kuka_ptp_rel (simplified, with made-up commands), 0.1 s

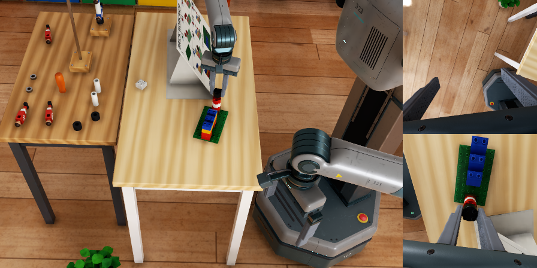R joints 73 56 -97 127 -111 79 26, 451 -273 117, 0 0 -100, 73 -68 0, 30. L joints 106 52 -95 90 100 -98 39, 635 369 403, 0 0 -100, 0 -100 0, 128. Torso joints 761. Base. Camera 1077 725 1365, -31 -53 -79, -89 44 5

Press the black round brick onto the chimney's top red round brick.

R: PTP_REL {A1 -0.09, A2 -0.03, A3 -0.03, A4 -0.07, A5 -0.09, A6 -0.06, A7 -0.02}
R: GRIP(20.0)
